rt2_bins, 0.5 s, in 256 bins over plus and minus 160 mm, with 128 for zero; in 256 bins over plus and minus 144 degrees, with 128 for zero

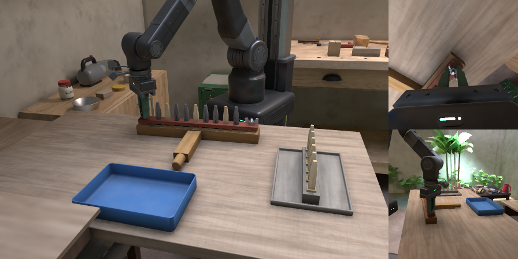R 504 -114 68, 0 0 -100, -33 -94 0, 17. Base. Camera 1161 692 469, -68 -61 -41, -65 76 -4

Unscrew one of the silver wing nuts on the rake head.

0 128 128 128 128 128 129 173 128 128 128
